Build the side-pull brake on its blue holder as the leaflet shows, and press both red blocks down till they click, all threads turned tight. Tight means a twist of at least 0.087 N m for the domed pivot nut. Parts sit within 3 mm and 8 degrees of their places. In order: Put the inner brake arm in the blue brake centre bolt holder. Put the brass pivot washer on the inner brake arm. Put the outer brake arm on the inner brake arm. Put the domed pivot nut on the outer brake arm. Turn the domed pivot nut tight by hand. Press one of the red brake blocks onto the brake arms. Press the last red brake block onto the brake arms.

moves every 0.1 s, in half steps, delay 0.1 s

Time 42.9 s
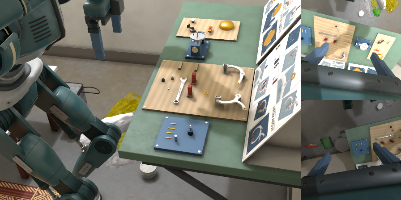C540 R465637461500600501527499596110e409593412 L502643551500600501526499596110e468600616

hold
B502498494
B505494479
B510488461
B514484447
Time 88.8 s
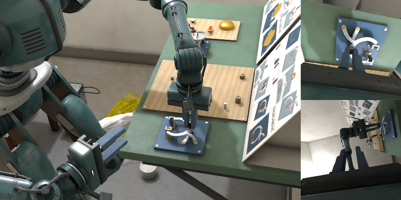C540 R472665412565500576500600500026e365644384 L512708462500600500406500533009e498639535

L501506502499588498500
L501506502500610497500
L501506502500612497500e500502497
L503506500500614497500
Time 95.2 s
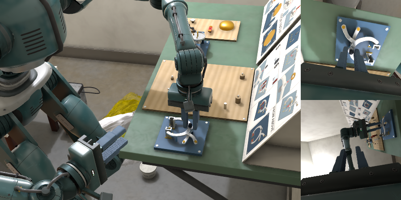C540 R472665412565500576500600500026e365645384 L513709462500600500405500532017e498639535

L500500500
L500500500500500500497
hold
L502500499500500500497
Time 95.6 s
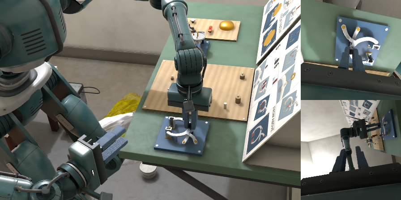C540 R472665412565500576500600500026e365645384 L513708462500600500405500532009e498639535

hold
L502500499500508500500
L502500499500546500500
L502500499499586498500e500500497
L502500499499608498500
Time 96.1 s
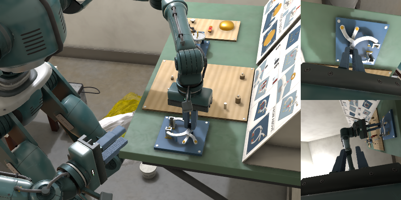C540 R472665412565500576500600500026e365644384 L513708462499600500414500551009e498640535

L502500499500612497500
L500500500500612497500e500498503
L500500500499612498500
L500500500499612498500
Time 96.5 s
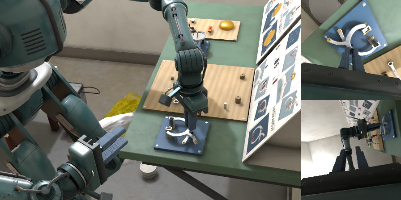C540 R472665412565500576500600500026e365645383 L513708462500600500477500597009e498640535

L500500500499612498500e500498500
L500500500499612498500
L501500502499610498500
L501500502499612498500
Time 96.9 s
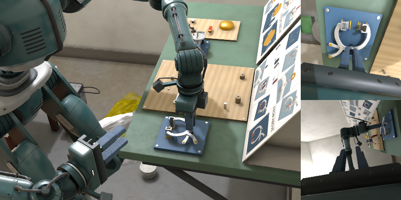C540 R472665412565500576500600500026e366644384 L513708462500600500554500584009e498640535

L501500502499612498500e502500499
L501500502499612498500
L501500502500612497500
L501500502500610497500
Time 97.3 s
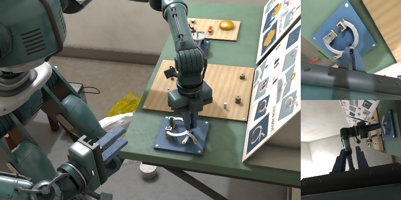C540 R472665412565500576500600500026e365645384 L513709462500600500598500519009e498641535

L501500502500610497500e500500500
L501498502499612498500
L502498503499612498500e502496499
L502498503500612497500
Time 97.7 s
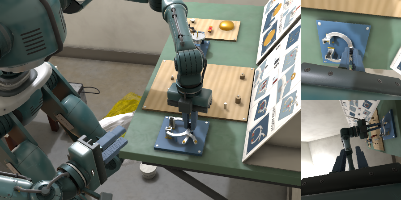C540 R472665412565500576500600500026e365644384 L512709462500600500582500442009e498641535

L504498502500612497500
L504498502500612497500
L503498500500612497500e500498500
L503498500499610498500
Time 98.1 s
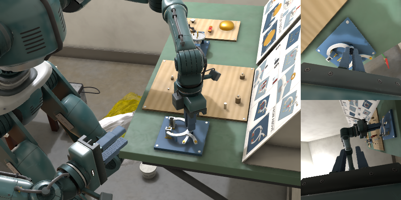C540 R472665412565500576500600500026e366644384 L512709462499600500515500401009e498642535

L503498500498612497500e502498503
L503498500498612497500
L503498500498604497500e502498499
L503498500499566498500
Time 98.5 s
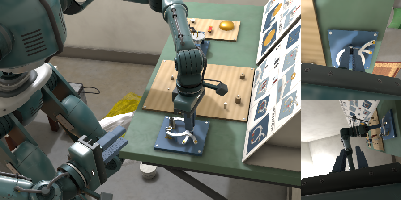C540 R472665412565500576500600500026e365645384 L512709462500600500439500420009e498642535

L503498500499526498500
hold
hold
L503498500499498498508
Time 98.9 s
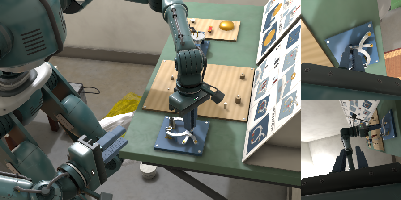C540 R472665412565500576500600500026e365645384 L512709462500600500424500435009e498642535

hold
L502498499500500500500
hold
L499500498500492500500
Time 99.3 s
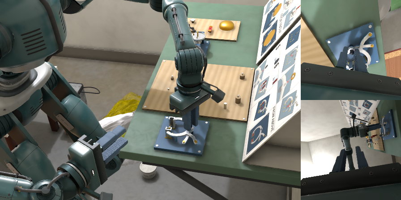C540 R472665412565500576500600500026e365645384 L513708462500600500424500435017e498642535

L500500500500454500500
L500500500501414502500e499496496
L500500500501392502500
L500500500500388500500
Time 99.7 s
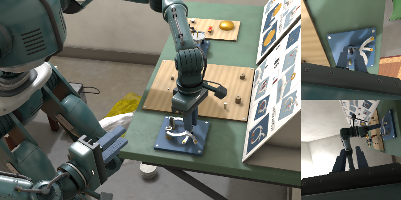C540 R472665412565500576500600500026e365644384 L513708462500600500457500410017e498641535

L498502501500388500500e501498504
L500500500500388503500
L500498500500388503500
L500500500501388502500e498496501
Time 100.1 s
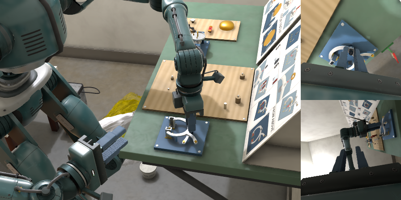C540 R472665412565500576500600500026e365645383 L513708462500600500535500406017e498642535

L500502500501388502500
L499500498501390502500
L500502500501390502500e499496498
L500500500500388503500
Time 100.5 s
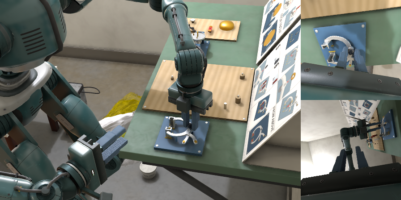C540 R472665412565500576500600500026e365644384 L513709462500600500592500460017e498641535

L500498500498388501500
L501500502501388502500
L500500500501388502500e500496500
L500500500501388502500
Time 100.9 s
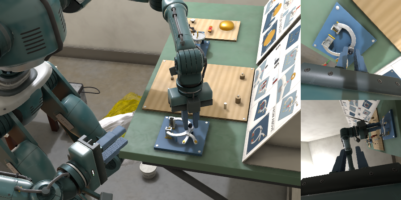C540 R472665412565500576500600500026e365645384 L513708462500600500592500539017e498641535

L500500500501388502500
L500498500500388503500e500494497
L500500500498388501500
L500500500500388500500
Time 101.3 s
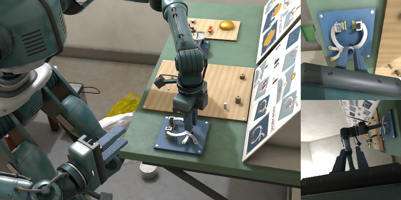C540 R472665412565500576500600500026e365644384 L513708462499600500536500593017e498640535

L500502500501388502500e499498496
L500500500501388502500
L500500500500390500500
Re502500499 L498502501498390501500e501498502
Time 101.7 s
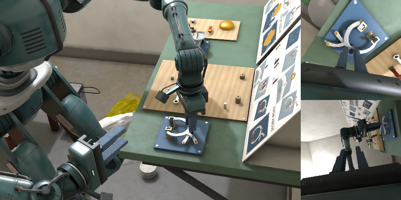C540 R472665412565500576500600500026e366644384 L513708462500600500457500590017e498640535

L500500500500388503500
L500498500501394502500
L500498500500432500500
L500500500
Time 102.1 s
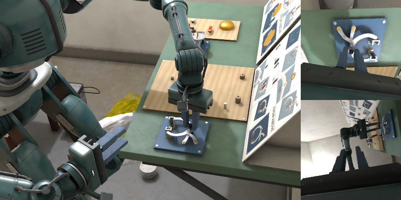C540 R472665412565500576500600500026e366644383 L513708462500600500407500536017e498640535

hold
L500500500500500500494
hold
L500500500500500500496
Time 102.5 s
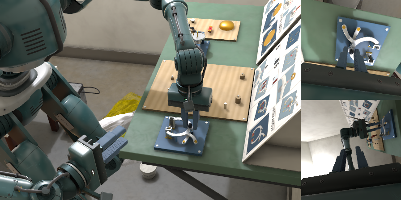C540 R472665412565500576500600500026e366644383 L513708462500600500405500532011e498640535

L500500500500500500497
L502500499500500500497
hold
L502500499500508500500
L502500499500546500500e499496496
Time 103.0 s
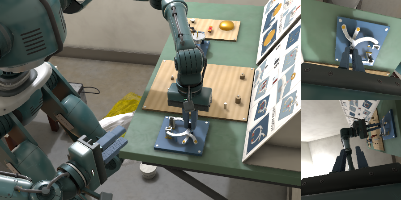C540 R472665412565500576500600500026e366644383 L513708462500600500405500532009e498640535

L502500499499586498500
L502500499499608498500
L502500499499612498500e500500500
L500500500500612497500
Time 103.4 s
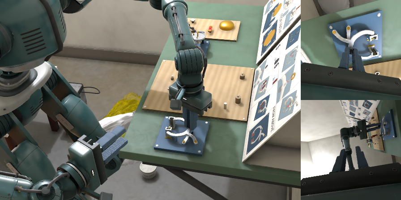C540 R472665412565500576500600500026e366644383 L513708462499600500441500581009e498640535

L500500500500612497500
L500500500499612498500
L500500500499612498500e501500504
L500500500499610498500
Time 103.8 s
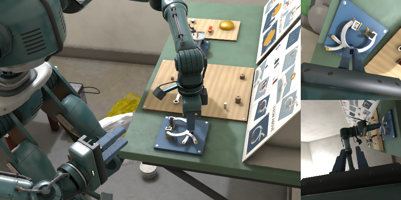C540 R472665412565500576500600500026e366644383 L513708462500600500517500599009e498640535

L501500502499612498500
L501500502499612498500e501500504
L501500502499612498500
L501500502500612497500
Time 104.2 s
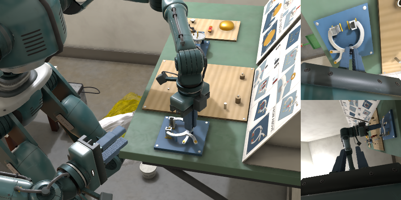C540 R472665412565500576500600500026e366644383 L513708462500600500583500556009e498641535

L501500502500612497500e500500497
L501500502499612498500
L501500502499610498500
L501500502500610497500e500498500
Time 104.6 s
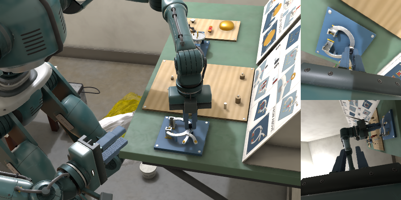C540 R472665412565500576500600500026e365644383 L512708462500600500598500479009e498642535

L502500503500612497500
L504500502500612497500
L504500502500610497500e500498500
L503500500500610497500
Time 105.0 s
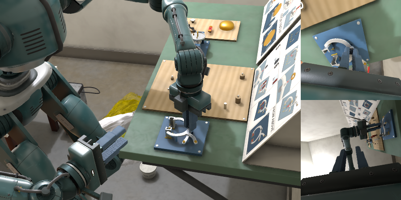C540 R472665412565500576500600500026e366644383 L512709462499600500553500415009e498642535

L503500500500612497500
L503500500498612497500
L503500500498612497500e501496502
Re498508501 L503498500498612497500
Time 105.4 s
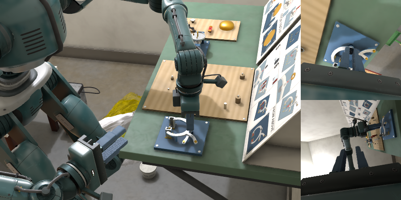C540 R472665412565500576500600500026e366643383 L512709462499600500475500403009e498642535

L503498500500604497500
L503498500499566498500
L503498500499526498500
hold
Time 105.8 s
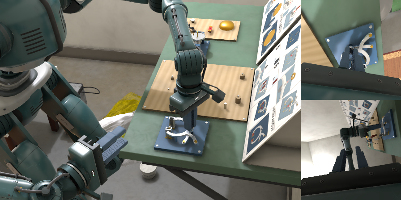C540 R472665412565500576500600500026e365645384 L512709462500600500425500434009e498642535

hold
L503498500500498500508
hold
hold
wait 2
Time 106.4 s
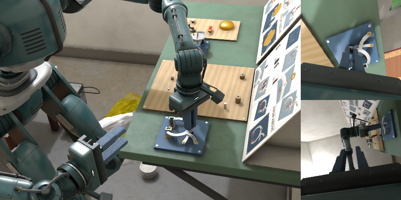C540 R472665412565500576500600500026e365645384 L513708462500600500425500434013e498642535

hold
L499502498500492500500
L499502498500456500500
L500500500500416500500e500494497
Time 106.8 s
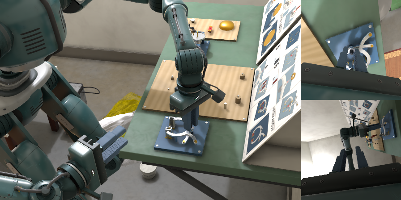C540 R472665412565500576500600500026e365645384 L513708462500600500428500430017e498642535

L500500500500394500500
L500500500498388501500
L500500500500388503500e500498497
L500500500501388502500
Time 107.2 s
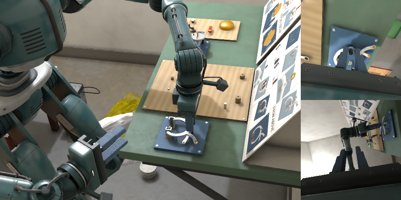C540 R472665412565500576500600500026e365645384 L513708462500600500496500400017e498642535

L499500498501388502500
L498500501501388502500e500498500
L501500502501388502500
L500498500500390500500
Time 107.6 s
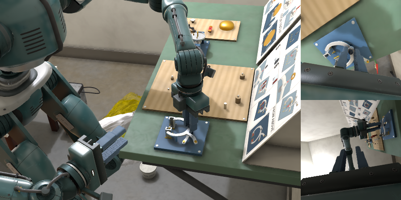C540 R472665412565500576500600500026e365645384 L513709462500600500569500428017e498641535

L500500500498388501500e502496499
L500500500500388503500
L500500500500388503500
L500500500501390502500
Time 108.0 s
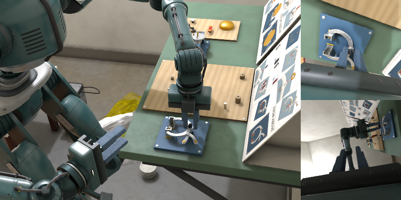C540 R472665412565500576500600500026e365645384 L513708462500600500600500500017e498641535

L500500500501388502500e499494496
L500500500501388502500
L500500500500388500500
L500502500498388501500e502498499
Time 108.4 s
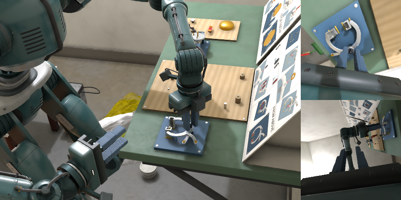C540 R472665412565500576500600500026e365644384 L513708462500600500570500572017e498641535

L500500500500388503500
L500498500500388503500
L500500500501390502500
L500500500501388502500e500494500
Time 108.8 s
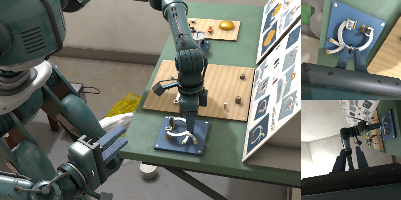C540 R472665412565500576500600500026e365644384 L513708462500600500496500600017e498641535

L500500500500388500500
L500500500500388500500
L500498500501390502500e499492498
L500500500500396503500
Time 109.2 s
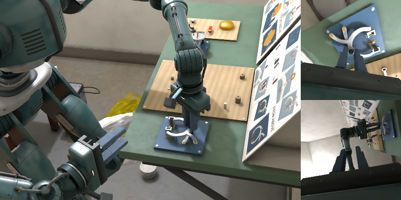C540 R472665412565500576500600500026e365645384 L513708462500600500425500567017e498639535

L500500500500432500500
hold
L500500500500496500500
L500498500500500500494
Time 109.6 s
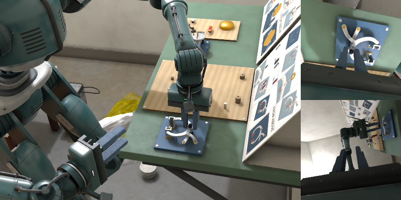C540 R472665412565500576500600500026e365645384 L513709462500600500405500532017e498639535

hold
L500500500500500500496
hold
L502500499500508500500
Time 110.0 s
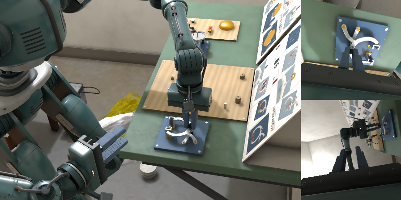C540 R472665412565500576500600500026e365645384 L513708462500600500405500532009e498639535

L502500499500546500500
L502500499499586498497
L502500499499608498500e501498502
Re502496499 L502500499499612498500
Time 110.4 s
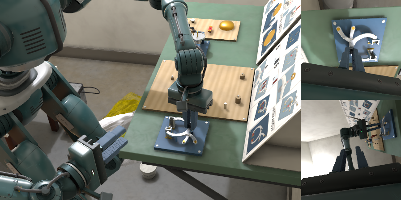C540 R472665412565500576500600500026e365645384 L513708462500600500426500567009e498639535

L500500500499612498500
L500500500499610498500
L500500500499610498500
L500500500500612497500
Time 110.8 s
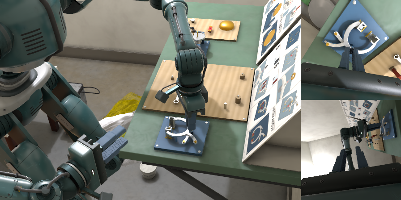C540 R472665412565500576500600500026e365644383 L513708462500600500497500600009e498640535

L500500500499612498500e500500497
L500500500499612498500
L501500502499612498500
L501500502499612498500e501500504
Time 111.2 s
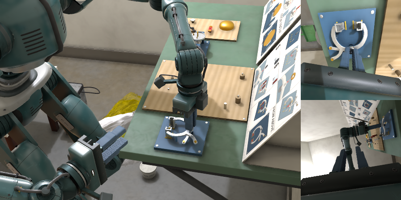C540 R472665412565500576500600500026e365644383 L513708462500600500570500571009e498641535

L501500502500612497500
L501500502500612497500
L501500502499610498500e501500504
L501500502499612498500
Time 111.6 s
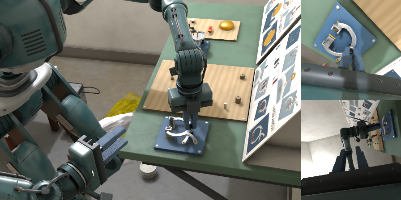C540 R472665412565500576500600500026e365644383 L512708462500600500600500499009e498641535

L502500503500612497500
L502500503500612497500e500498500
L504500502500612497500
L504500502500612497500
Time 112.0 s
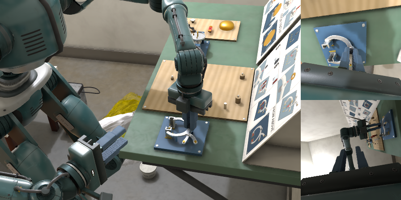C540 R472665412565500576500600500026e365644383 L512708462499600500568501427009e498641535

L504500502498610497500e502500503
L504500502498610497500
L504500502499612496500
L503500500500612497500e499494498
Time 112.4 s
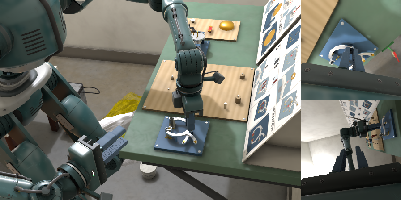C540 R472665412565500576500600500026e365644383 L512709462499600500495500400009e498642535

L503498500500612497500
L504498499498604497500
L504498499499566498500
L504498499499526498500
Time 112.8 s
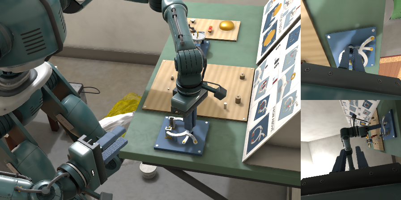C540 R472665412565500576500600500026e366644383 L512709462499600500428500431009e498642535

hold
hold
L504498499499498498508
hold
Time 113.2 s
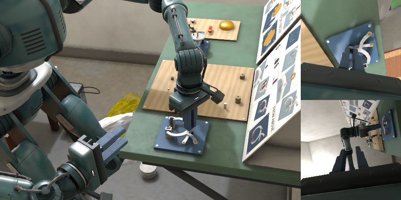C540 R472665412565500576500600500026e365644383 L512709462499600500424500435009e498642535

L502500499
hold
L497500500500492500500
L498500501500456500500
